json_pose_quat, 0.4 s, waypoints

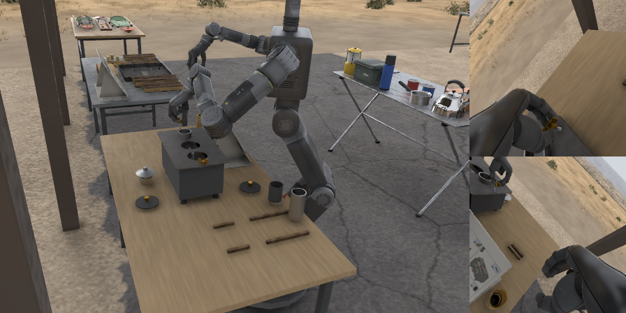R 450 -342 342, 0 0 -100, 71 71 0, 34, tips 15 22 124, 24 71 125, 6 72 125, -10 40 66, -21 39 60. L 429 110 236, -11 1 -99, -97 -23 10, 9, tips 15 -35 124, 24 -59 125, 6 -59 125, -10 -43 56, -22 -42 51. Base. Camera 19 1679 883, 9 -89 -45, -99 -13 4
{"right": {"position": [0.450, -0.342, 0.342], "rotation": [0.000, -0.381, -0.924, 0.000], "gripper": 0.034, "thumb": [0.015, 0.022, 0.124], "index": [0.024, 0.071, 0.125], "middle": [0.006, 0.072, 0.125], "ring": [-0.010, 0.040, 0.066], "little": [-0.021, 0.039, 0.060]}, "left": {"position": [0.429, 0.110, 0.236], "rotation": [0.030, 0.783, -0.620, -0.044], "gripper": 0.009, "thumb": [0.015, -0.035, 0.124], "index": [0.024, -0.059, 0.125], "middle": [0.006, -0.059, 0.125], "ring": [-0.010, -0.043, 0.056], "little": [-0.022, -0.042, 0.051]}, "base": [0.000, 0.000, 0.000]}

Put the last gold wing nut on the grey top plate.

{"right": {"position": [0.449, -0.341, 0.342], "thumb": [0.015, 0.023, 0.124]}, "left": {"position": [0.429, 0.110, 0.232], "rotation": [0.029, 0.786, -0.616, -0.046], "gripper": 0.000, "thumb": [0.015, -0.051, 0.119], "index": [0.022, -0.051, 0.122], "middle": [0.006, -0.049, 0.121], "ring": [-0.011, -0.043, 0.055], "little": [-0.021, -0.040, 0.053]}, "base": [0.000, 0.000, -0.001]}
